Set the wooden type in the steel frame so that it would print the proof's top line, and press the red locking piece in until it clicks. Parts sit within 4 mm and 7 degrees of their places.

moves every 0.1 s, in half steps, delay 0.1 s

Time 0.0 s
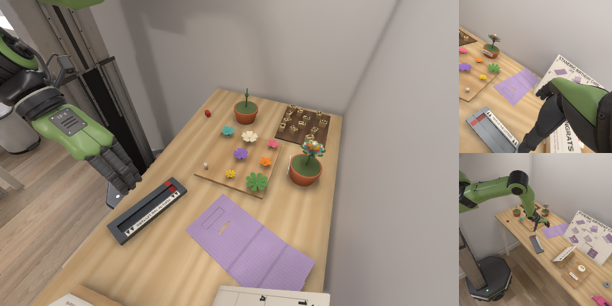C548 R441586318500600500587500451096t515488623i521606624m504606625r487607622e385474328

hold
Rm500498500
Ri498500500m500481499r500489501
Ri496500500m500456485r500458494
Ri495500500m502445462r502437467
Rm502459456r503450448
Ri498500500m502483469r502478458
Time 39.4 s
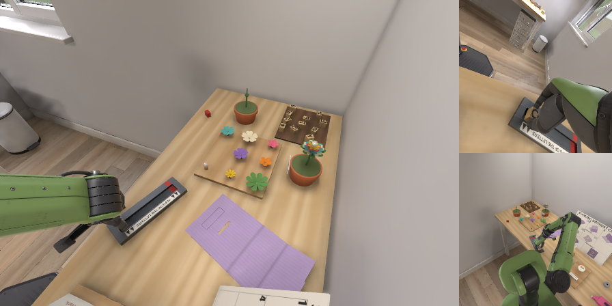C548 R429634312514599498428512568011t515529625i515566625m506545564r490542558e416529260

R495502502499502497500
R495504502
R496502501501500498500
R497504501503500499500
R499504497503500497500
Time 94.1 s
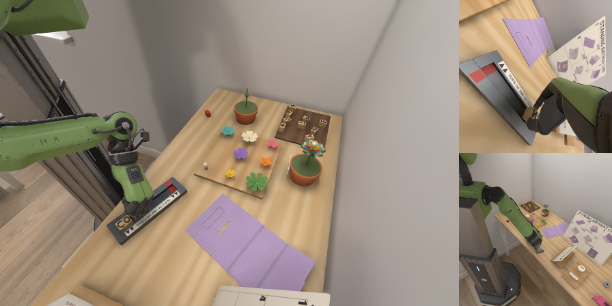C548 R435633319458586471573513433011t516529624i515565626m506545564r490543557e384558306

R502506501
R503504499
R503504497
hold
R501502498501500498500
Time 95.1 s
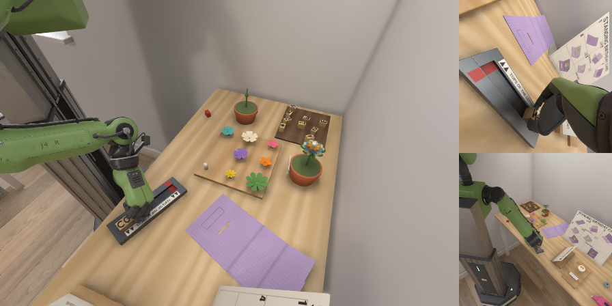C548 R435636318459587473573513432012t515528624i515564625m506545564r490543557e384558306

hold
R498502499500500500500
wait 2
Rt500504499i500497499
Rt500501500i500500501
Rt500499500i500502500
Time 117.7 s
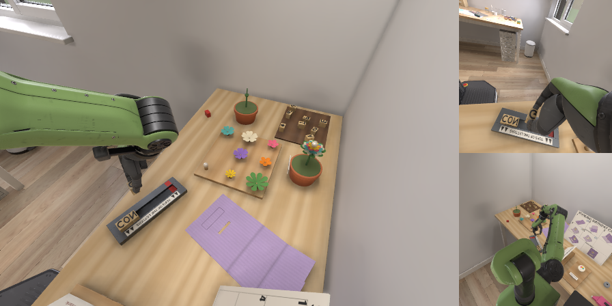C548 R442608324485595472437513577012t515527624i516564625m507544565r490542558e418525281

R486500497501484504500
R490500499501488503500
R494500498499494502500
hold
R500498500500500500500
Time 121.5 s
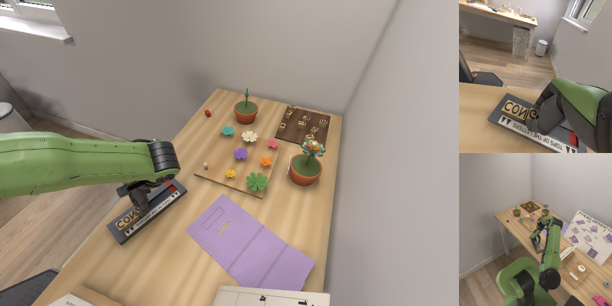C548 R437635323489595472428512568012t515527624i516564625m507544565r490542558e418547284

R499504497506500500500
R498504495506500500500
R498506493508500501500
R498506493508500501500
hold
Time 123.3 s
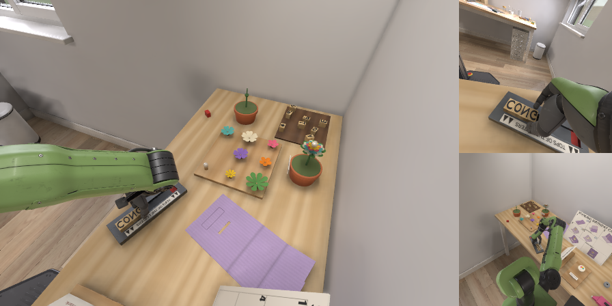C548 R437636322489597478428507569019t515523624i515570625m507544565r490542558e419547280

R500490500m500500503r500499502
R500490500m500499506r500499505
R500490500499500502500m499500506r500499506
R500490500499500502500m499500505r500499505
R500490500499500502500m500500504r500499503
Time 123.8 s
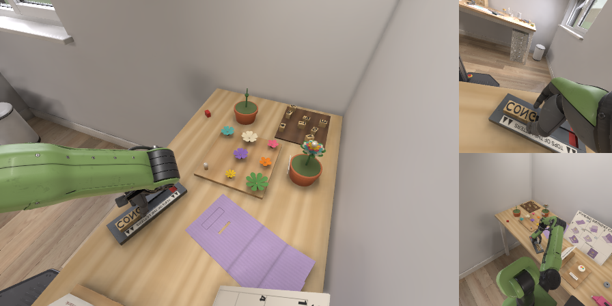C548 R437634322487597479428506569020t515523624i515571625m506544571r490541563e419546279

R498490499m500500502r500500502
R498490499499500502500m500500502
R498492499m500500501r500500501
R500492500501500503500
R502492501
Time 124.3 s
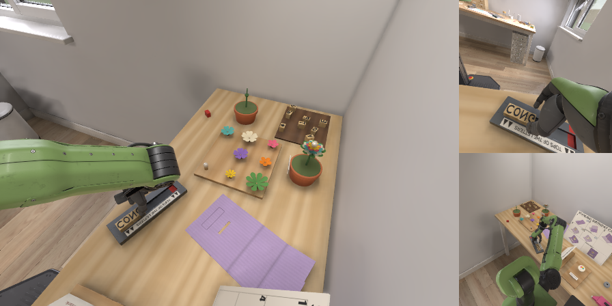C548 R437631322486597478428505569019t515523624i516571625m506543574r490540566e419545279

R502492501499500502500
R499490502499500502500
R501488503
R509482503499504502500
R517472506497510501500
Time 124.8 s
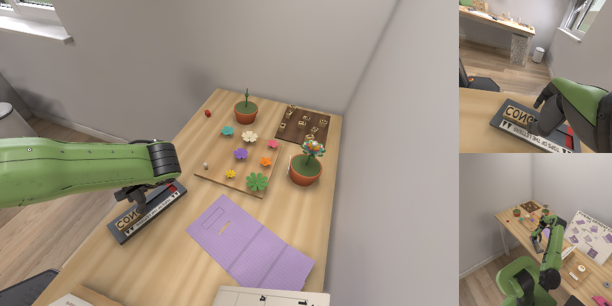C548 R438628322484596479428504569019t515523624i516571625m506543574r490540566e419545279

R525460509498516499500
R531448513499520497500
R534442512497524497500
R538436511496528499500
R541430510498532499500
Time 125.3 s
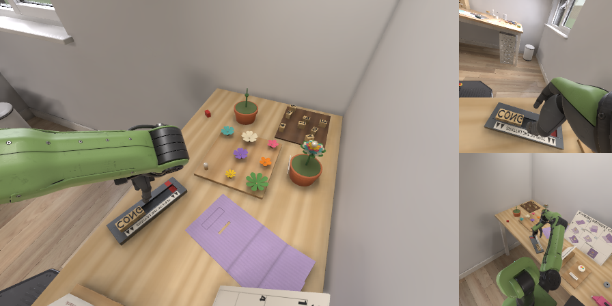C548 R446616325481596480442506581019t515523624i516571625m506543574r490540566e418542277

R542424508500532500500
R537426504500530500500
R531436502500528500500
R523450502499522502500
R516462502500516500500
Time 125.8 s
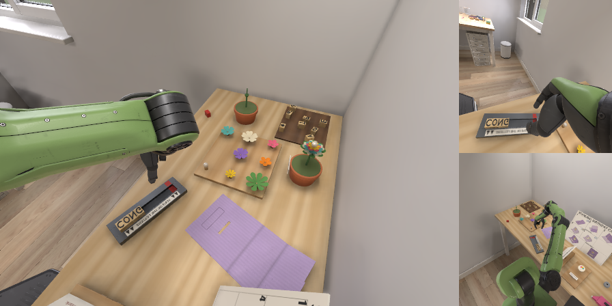C548 R455597327476596485467506594019t515523624i516571625m506543574r490540566e418539275

R508476501500510500500
R503490499
R500498500
hold
hold
hold
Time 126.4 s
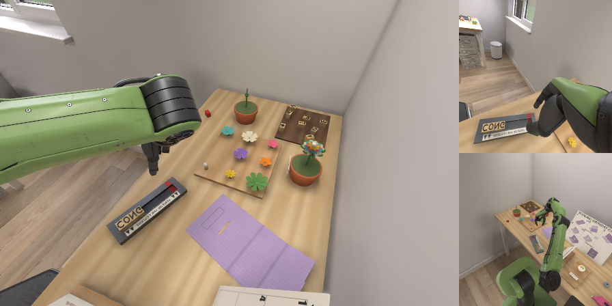C548 R457593327475596487473506596019t515523624i516571625m506543574r490540566e417538275

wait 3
B500500499
B500500496
B500500495
R498500499 B501500497
B505500498
B511500497
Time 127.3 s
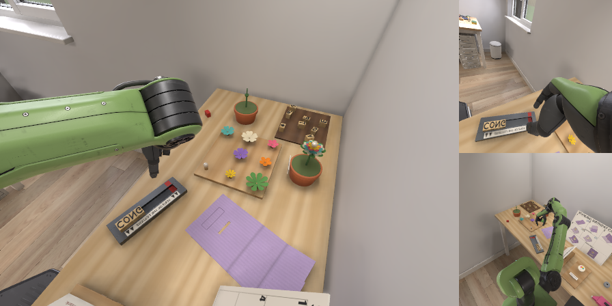C548 R458593325475596487473506596019t515523624i516571625m506543574r490540566e418538274

B518500496
B524500495
B531500493
B537500491
B542500489
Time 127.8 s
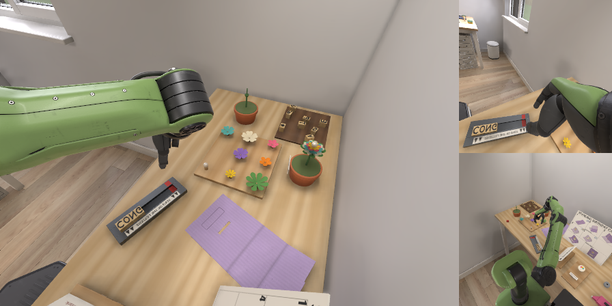C548 R463593334475596488475506597019t515523624i516571625m506543574r490540566e423538285

B547499488
B552499487
B557499488
B560499488
B564499486
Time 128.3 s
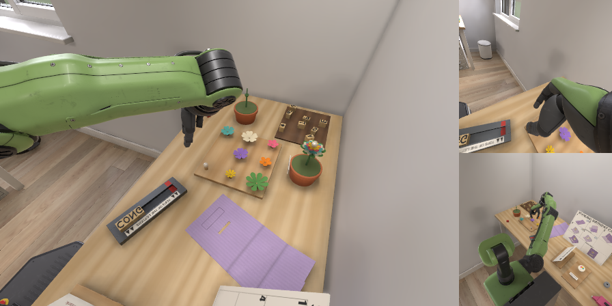C548 R474593350474596489480506598019t515523624i516571625m506543574r490540566e431538301

B567499485
B569499484
B571499483
B572499483
B573499483
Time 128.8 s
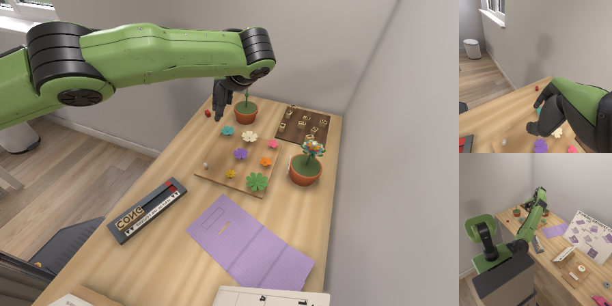C548 R494593376473596490486506599019t515523624i516571625m506543574r490540566e450538333

B573499483
B572499483
B571499483
B569499484
B566499485
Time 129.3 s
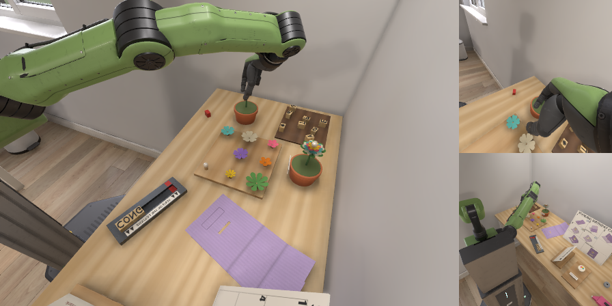C548 R515593400473596492492506600019t515523624i516571625m506543574r490540566e468538359

B563499485
B561499486
B557499487
B551499489
B546499490
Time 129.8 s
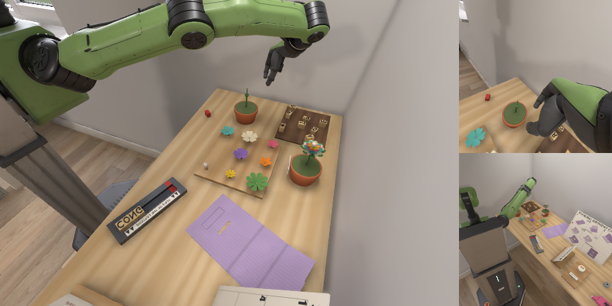C548 R534593419472596493498506600019t515523624i516571625m506543574r490540566e484538380

B541499491
B536499492
B530500494
B523500496
B517500497
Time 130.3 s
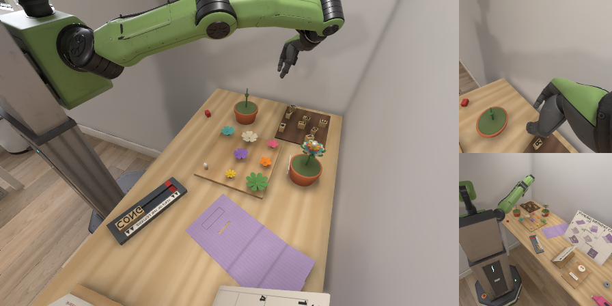C548 R545593429472596494501506600019t515523624i516571625m506543574r490540566e493538390

B511500497
hold
hold
hold
hold
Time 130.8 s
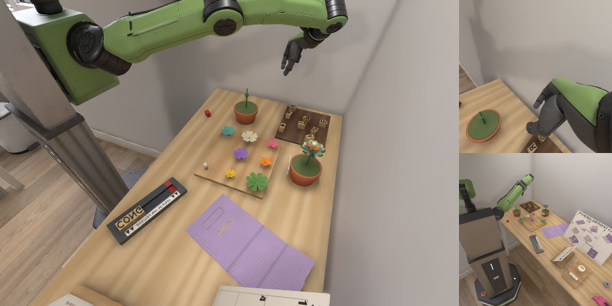C548 R548593432472596495501506600019t515523624i516571625m506543574r490540566e496538394

hold
hold
hold
R503506497500504500500
R508512496502510501500
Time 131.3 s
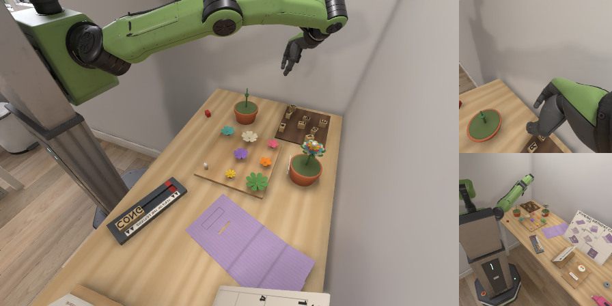C548 R548593432472596495501506600019t515523624i516571625m506543574r490540566e496538393

R513520494502516501500
R517524493502520501500
R518528491502522501500
R519528490502522501500
R519528488502524501500
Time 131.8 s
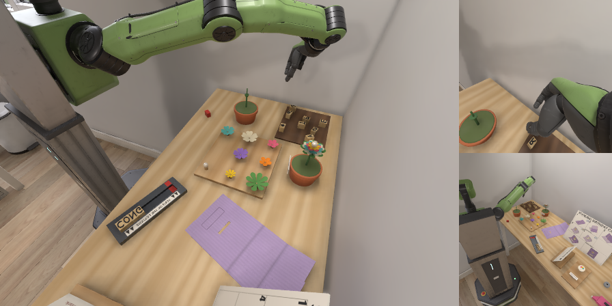C548 R552599430471596501519504598019t515523624i516571625m506543574r490540566e496542389

R520528490504524501500
R519528490504524501500
R519528490504524501500
R519528488504524501500
R517528487502522501500
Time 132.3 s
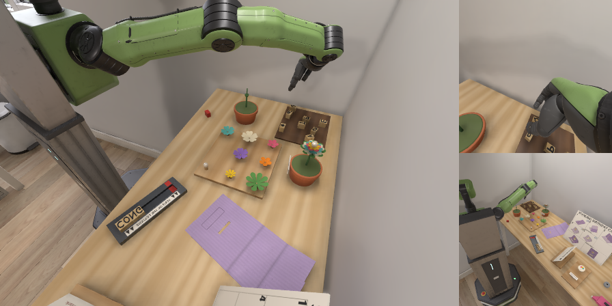C548 R557606427471595510538502592019t515523624i516571625m506543574r490540566e496545385

R515526488502520501500
R514522490502518501500
R511516493502514501500
R506510494502510501500
R503506497502506501500
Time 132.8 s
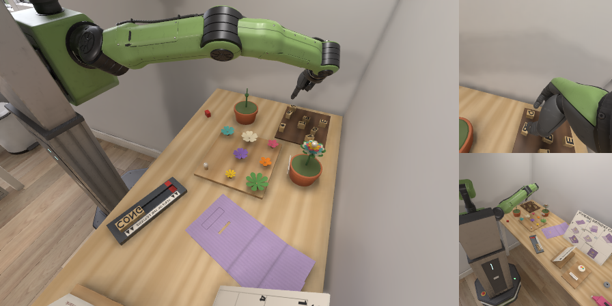C548 R561613424472594517555501584019t515523624i516571625m506543574r490540566e496548381

hold
hold
hold
R500504500
R500516500e500516500
R500534500e500534500
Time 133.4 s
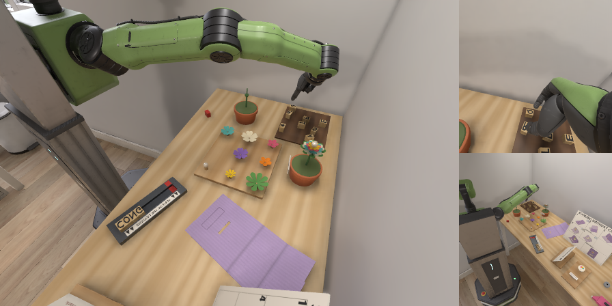C548 R561614424472594519556500583019t515523624i516571625m506543574r490540566e496550380

R502548501e500546500
R502552501e500546500
R500552500e501546498
R500544500e500544500
R502532501e499540502
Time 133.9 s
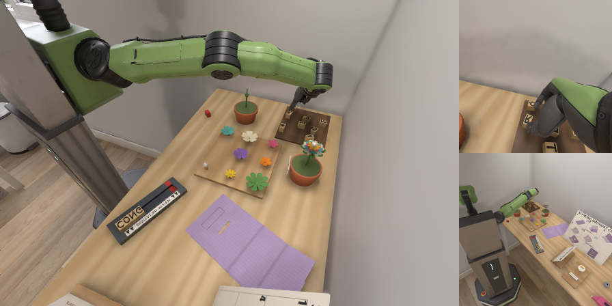C548 R561627424472594518556500583019t515523624i516571625m506543574r490540566e496563380

R502516501
hold
hold
hold
hold
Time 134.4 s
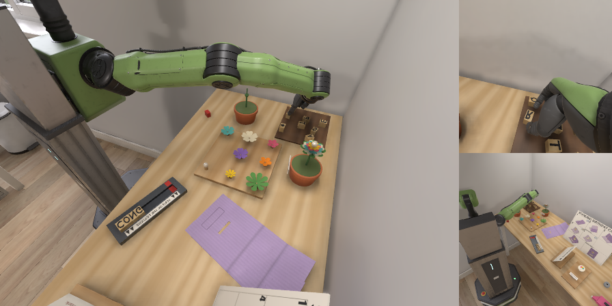C548 R561630424472594519556500583019t515523624i516571625m506543574r490540566e496565380

R499508508500500500500
R497512514
R496518511499500497500e500502500
R498520506499502497500
R497518503499502497500
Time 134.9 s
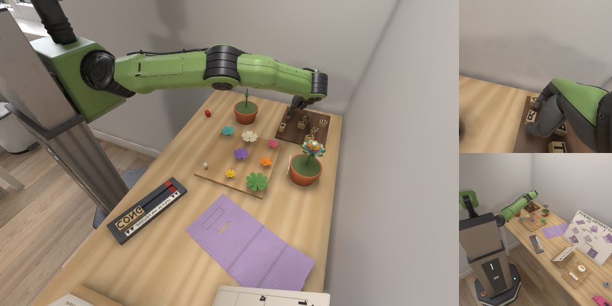C548 R561633426473595518556500583019t515523624i516571625m506543574r490540566e496566380

R497516501
R500506500
hold
hold
hold
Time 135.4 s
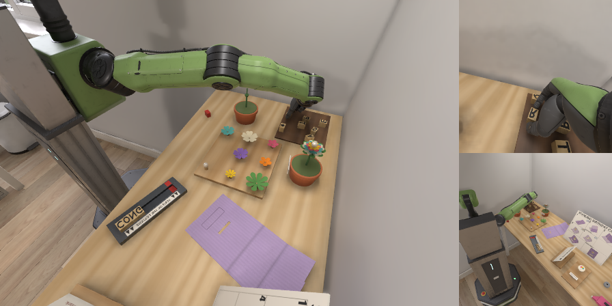C548 R561636426474595518557500582019t515523624i516571625m506543574r490540566e496566380

Rt500504500i499497500
Rt500505500i499496500
Ri500496500
Rt500504500i500495500
Rt500504500i500495500
Rt500501500i500498500
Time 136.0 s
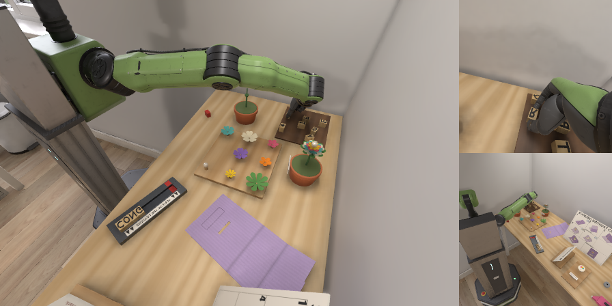C548 R561636426474595518557500582012t515528624i515567625m506543574r490540566e496566380

Rt501503499i501496499m500500499r500500499
Rt501506498i501493498m500500497r500500497
Rt501507498
R500498500t501508498i501493498m500500497r500500497
R498494499m500500497r500500497
R500490500t500507499m500500497
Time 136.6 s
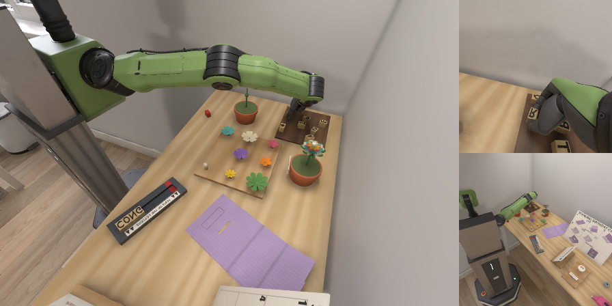C548 R561635426474595518557500582011t515529624i515565625m507543570r490540562e496566380

R499488502502498501500m500500497r500500497
R499488502
R500490500m500500497r500501498
R500490500499500502500
R498490499
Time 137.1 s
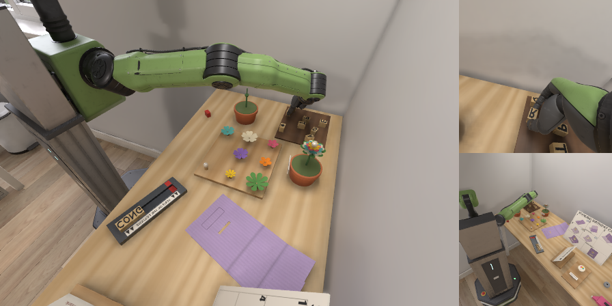C548 R561633426473594518556500583011t515528624i516565625m507543566r490541558e496565380

R498490499t501508498m500501499r500501499
R500490500502500501500e500498500
R498492499502498501500
R500494500
R502490501
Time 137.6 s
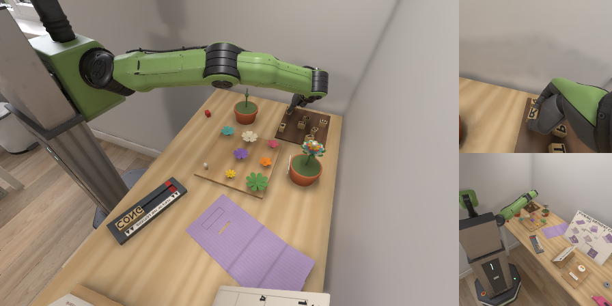C548 R561630426472594519555500583011t515529624i515566625m507544565r490542558e496565380

R500488500
R497482501499496502500
R496474505499494502500
R495458509498488499500
R492442510497482497500
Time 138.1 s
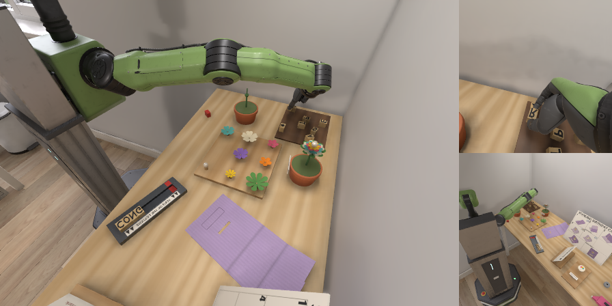C548 R560624427471594517551501586011t515529624i515566625m507544565r490542558e496563383

R487426512495476496500
R482416515495474496500
R478408515494472498500
R471402515492470497500
R465402515492468497500
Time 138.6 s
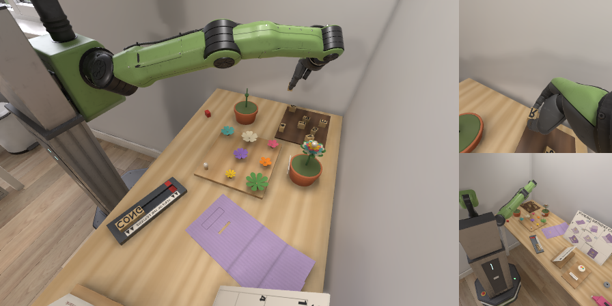C548 R556601430471596505528504596011t515529624i515566625m507544565r490542558e495554392

R461406514492470497500
R463416510494474498500
R468430508494478498500
R473448505496482499500
R480466503496488499500
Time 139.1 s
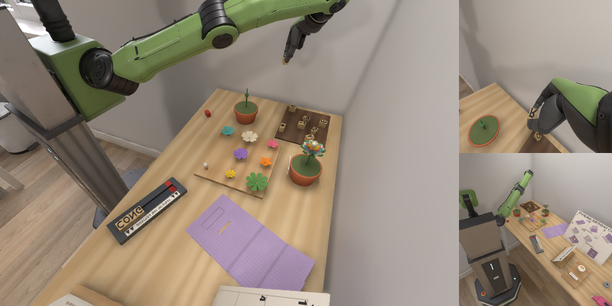C548 R547580433474596493506509599011t515529624i515566625m507544565r490542558e493547400

R489482500
hold
hold
R500500500500500500500
hold
B497500501
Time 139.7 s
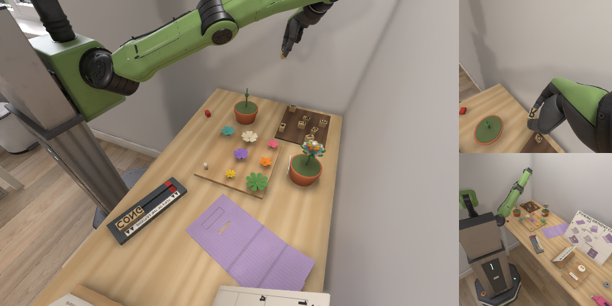C548 R546577433475596491503510599011t515529624i515566625m507544565r490542558e492546401

B491500502
R498500499 B484500503
B477500505
B470500506
B464500508
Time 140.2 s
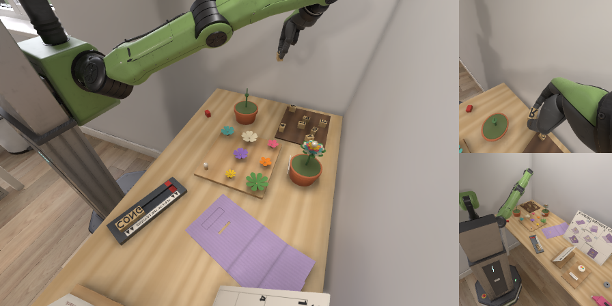C548 R541578428475596491502510599011t515529624i515566625m507544565r490542558e489546397

B459500509
B454500510
B449499510
B445499511
B440499511
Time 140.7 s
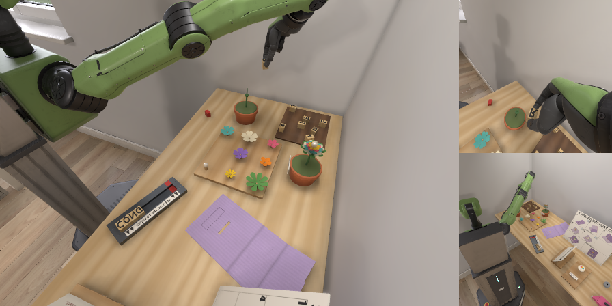C548 R525578412475596490498510599011t515529624i515566625m507544565r490542558e473546378

B436499511
B434499512
B432499512
B429499513
B427499514
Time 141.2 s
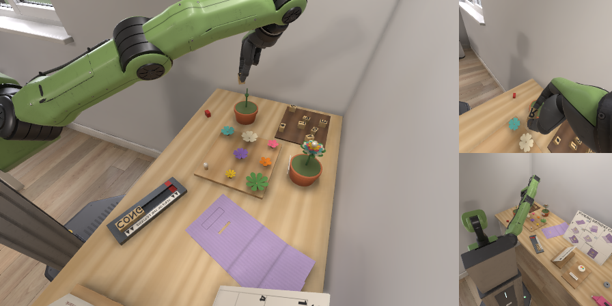C548 R507578391475596489494510599011t515529624i515566625m507544565r490542558e458546358

B427499514
B428499514
B429499513
B430499513
B431499513
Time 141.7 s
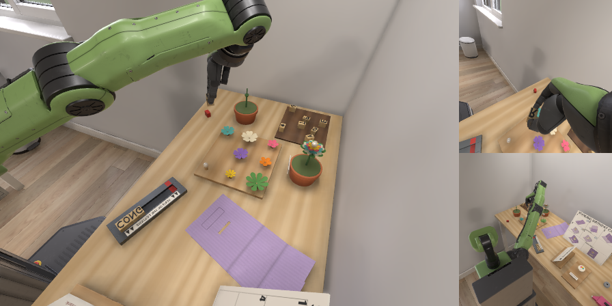C548 R486578365476596488489510599011t515529624i515566625m507544565r490542558e439546329

B433499513
B437499512
B441499511
B444499510
B449500509
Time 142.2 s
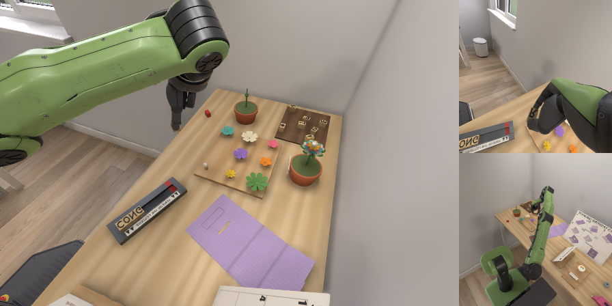C548 R467578340477596486483510598011t515529624i515566625m507544565r490542558e421546298

B454500508
B460500508
B466500508
B471500506
B477500505
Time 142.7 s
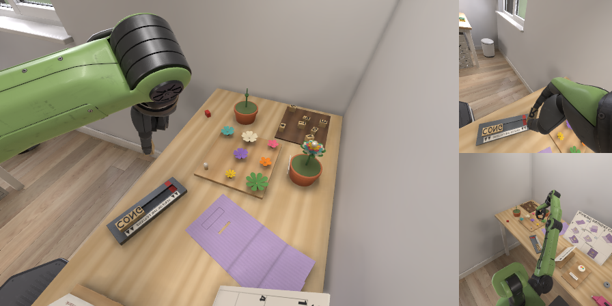C548 R458578326477596486481510598011t515529624i515566625m507544565r490542558e414546284

B484500503
B491500502
B497500503
B500500507
B500500511
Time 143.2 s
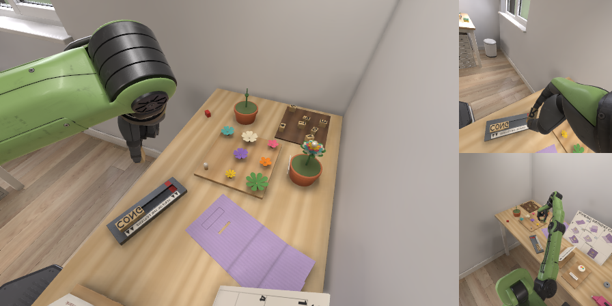C548 R455578322477596486480510597011t515529624i515566625m507544565r490542558e411546279

B500500509
hold
hold
R499514504498496499500
R497532508498490499500
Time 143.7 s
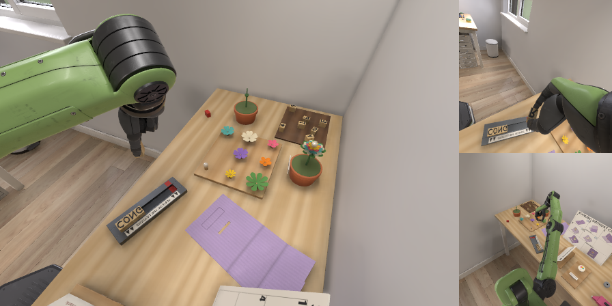C548 R454579326478596484477510597011t515529624i515566625m507544565r490542558e410546282

R494548511496486499500
R494558511496482499500
R490566509496478499500
R487570508496478501500
R485572505497478501500
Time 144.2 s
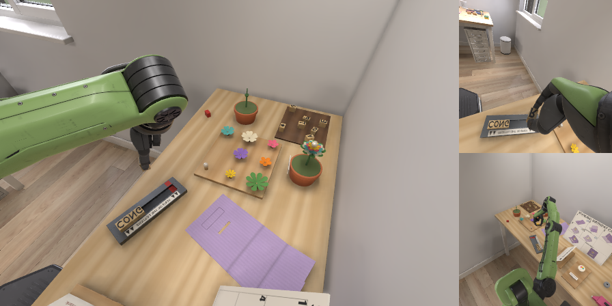C548 R452595328481596477460514591011t515529624i515566625m507544565r490542558e411550284

R483572505497478501500
R482572502497478503500
R478572501497476503500
R477572498499476504500
R476570496499478504500
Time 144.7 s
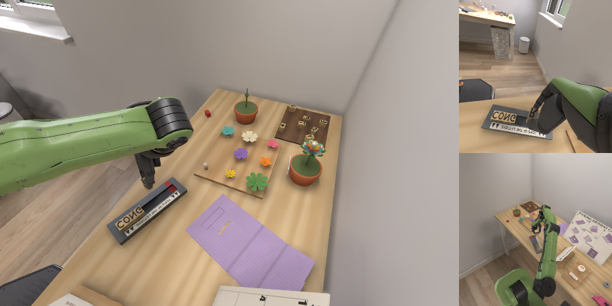C548 R447615328485594471441515579011t515529624i515566625m507544565r490542558e413555287

R479562493499480504500
R482552491499484504500t502508498i500494499
R483540494501488503500
R487530495501490503500
R492516497
